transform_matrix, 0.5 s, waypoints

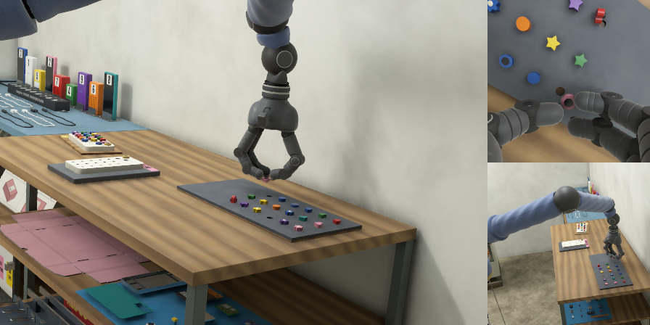R 502 -871 49, 1 0 -100, 56 83 0, 7, tips 0 -17 158, 15 15 160, -15 10 159. Base. Camera -1002 -502 429, 95 -20 -22, -18 -98 9
matrix: -0.829 0.559 0.009 0.502 0.559 0.829 -0.001 -0.871 -0.008 0.004 -1.000 0.049; gripper: 0.007; thumb: 0.000 -0.017 0.158; index: 0.015 0.015 0.160; middle: -0.015 0.010 0.159
base: 0.000 0.000 0.000

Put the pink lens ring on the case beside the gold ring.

matrix: -0.829 0.559 0.008 0.604 0.559 0.829 0.002 -0.720 -0.006 0.006 -1.000 0.065; gripper: 0.004; thumb: 0.000 -0.015 0.157; index: 0.015 0.012 0.159
